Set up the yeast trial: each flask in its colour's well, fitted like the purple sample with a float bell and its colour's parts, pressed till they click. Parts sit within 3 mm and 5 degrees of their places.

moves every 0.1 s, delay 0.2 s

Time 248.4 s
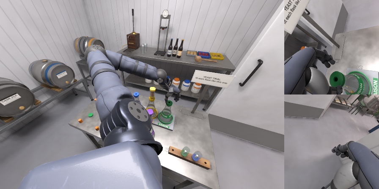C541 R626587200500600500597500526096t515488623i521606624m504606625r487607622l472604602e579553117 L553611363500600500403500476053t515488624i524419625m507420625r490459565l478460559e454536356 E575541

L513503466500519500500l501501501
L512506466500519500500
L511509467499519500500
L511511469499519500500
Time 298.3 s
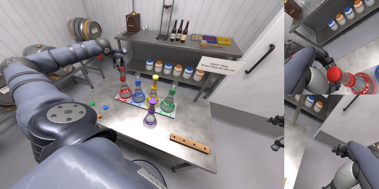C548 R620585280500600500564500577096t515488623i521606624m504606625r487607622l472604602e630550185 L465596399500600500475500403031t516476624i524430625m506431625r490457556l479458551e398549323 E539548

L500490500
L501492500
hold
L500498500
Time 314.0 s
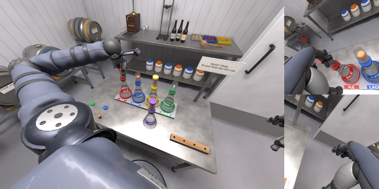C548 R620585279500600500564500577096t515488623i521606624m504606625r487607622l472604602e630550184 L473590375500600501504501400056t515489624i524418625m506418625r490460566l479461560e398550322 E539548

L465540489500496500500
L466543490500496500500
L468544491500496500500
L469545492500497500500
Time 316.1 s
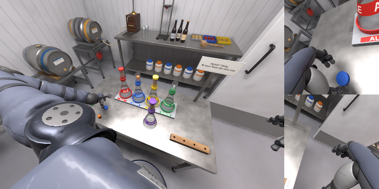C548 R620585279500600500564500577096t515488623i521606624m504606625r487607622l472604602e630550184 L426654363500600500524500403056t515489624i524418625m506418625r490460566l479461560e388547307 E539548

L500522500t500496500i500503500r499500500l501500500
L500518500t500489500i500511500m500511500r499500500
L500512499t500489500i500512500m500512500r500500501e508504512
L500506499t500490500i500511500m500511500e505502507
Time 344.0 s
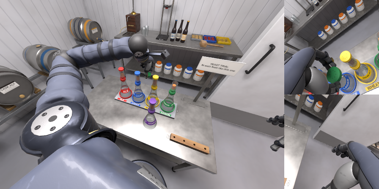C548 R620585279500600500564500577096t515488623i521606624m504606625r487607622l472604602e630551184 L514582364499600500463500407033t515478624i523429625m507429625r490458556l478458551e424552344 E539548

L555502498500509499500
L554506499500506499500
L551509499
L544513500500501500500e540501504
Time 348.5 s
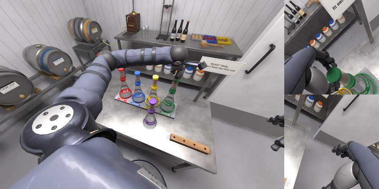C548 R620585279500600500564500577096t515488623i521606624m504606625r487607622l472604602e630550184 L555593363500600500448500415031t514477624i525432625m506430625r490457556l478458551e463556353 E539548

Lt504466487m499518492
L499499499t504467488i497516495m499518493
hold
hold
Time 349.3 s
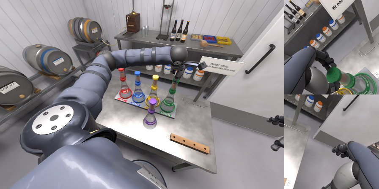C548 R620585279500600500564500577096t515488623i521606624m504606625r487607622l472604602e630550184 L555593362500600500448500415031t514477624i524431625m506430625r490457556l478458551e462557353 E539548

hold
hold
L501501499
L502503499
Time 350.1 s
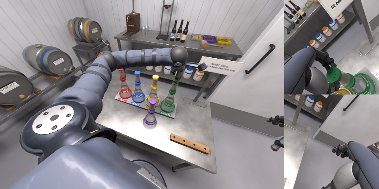C548 R620585279500600500564500577096t515488623i521606624m504606625r487607622l472604602e630550184 L556594362500600500448500415031t514477624i524431625m506430625r490457556l478458551e463557353 E539548

L500502499
L499501498t502474492i499513497m500514495
Lt501491498i500504499m500505498
L499501499t500501500i500499500m500499500
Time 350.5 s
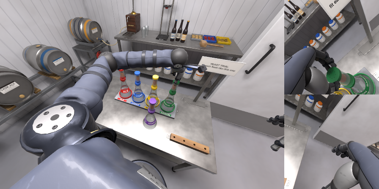C548 R620585279500600500564500577096t515488623i521606624m504606625r487607622l472604602e630550184 L556596362500600500448500415031t514477624i524431625m506430625r490457556l478458551e463558353 E539548

Lt500502500i499498500m500498500
Lt500502500i499497500m500497500
Lt500503500i500496500m500496500
Lt501507500i500492500m500492500r500500503l500502504
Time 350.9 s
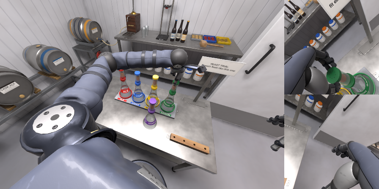C548 R620585279500600500564500577096t515488623i521606624m504606625r487607622l472604602e630550184 L556596362500600500448500415035t514479624i524429625m505429626r490457556l478458551e463558353 E539548

Lt501505500i500495500m501495500r500501504l500501503
Lt501502500m501498500r500502507l501502506
Lr500501504l500500503
Lr500499503l500500503
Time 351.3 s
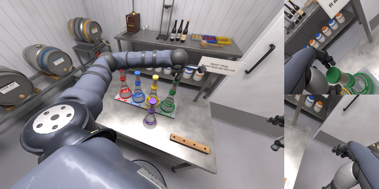C548 R620585279500600500564500577096t515488623i521606624m504606625r487607622l472604602e630550184 L556596362500600500448500415048t515485624i524422625m506421626r490458559l478459553e463558353 E539548

Lr500500502l500500502
hold
hold
L500490500t500508500i500491500m500492500r500501501l500501501
L499479498t500509500i500490500m500491500r500501501
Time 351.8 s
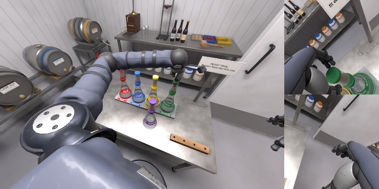C548 R620585279500600500564500577096t515488623i521606624m504606625r487607622l472604602e630550184 L556596362500600500448500415047t515485624i524422625m506422626r490459564l478460558e463558353 E539548

L495474488r500501501
L490477475r500500501l501500501
L486483464e495489501
L483489458
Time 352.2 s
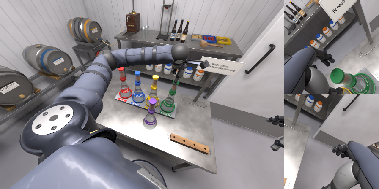C548 R620585279500600500564500577096t515488623i521606624m504606625r487607622l472604602e630550184 L556591361500600500448500415062t515492624i524414625m507414626r490460565l478461559e463555353 E539548

L482493456
L483494457
L486496465
L490497474
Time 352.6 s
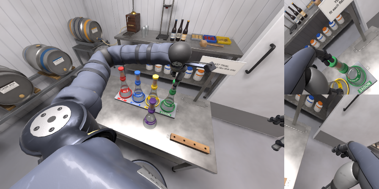C548 R620584279500600500564500577096t515488623i521606624m504606625r487607622l472604602e630550185 L549583343501600500448501415066t515494624i524413625m507413626r490460566l479461560e462551353 E539548

L495498486
hold
hold
hold
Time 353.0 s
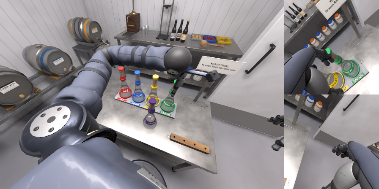C548 R620584280500600500564500577096t515488623i521606624m504606625r487607622l472604602e630550185 L544582332500600500448501415066t515494624i524413625m507413626r490460566l479461560e464551353 E539548

hold
hold
hold
hold
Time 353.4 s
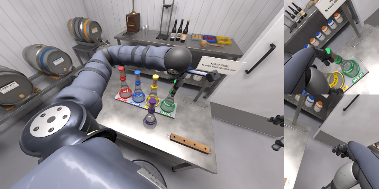C548 R620584279500600500564500577096t515488623i521606624m504606625r487607622l472604602e630550185 L544582332500600500448500415066t515494624i524413625m507413626r490460566l479461560e464551353 E539548

hold
hold
hold
hold
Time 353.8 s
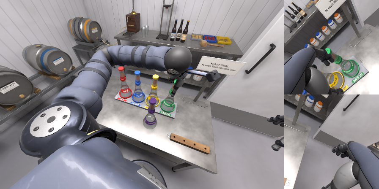C548 R620584279500600500564500577096t515488623i521606624m504606625r487607622l472604602e630550185 L544582332500600500448500415066t515494624i524413625m507413626r490460566l479461560e464551353 E539548

hold
hold
hold
hold
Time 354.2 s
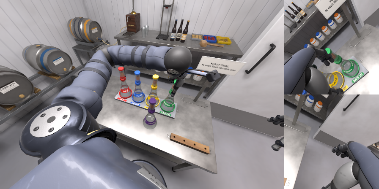C548 R620584279500600500564500577096t515488623i521606624m504606625r487607622l472604602e630550185 L544582332500600500448500415066t515494624i524413625m507413626r490460566l479461560e464551353 E539548

done
